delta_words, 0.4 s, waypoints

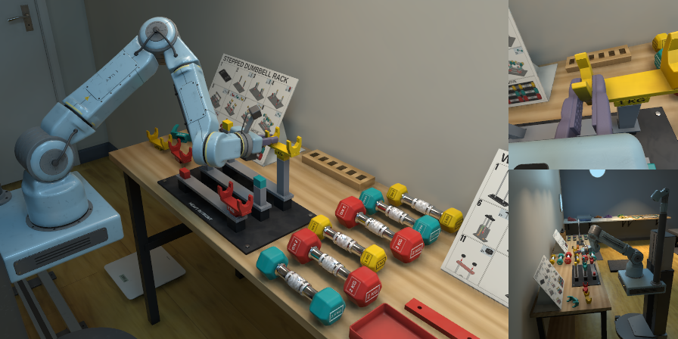R 37 541 1177, 79 16 60, 61 0 -80, 11. Base. Camera 745, -1 47 88, 100 2 0

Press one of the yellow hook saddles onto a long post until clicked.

R near 1 open 10 B500500500
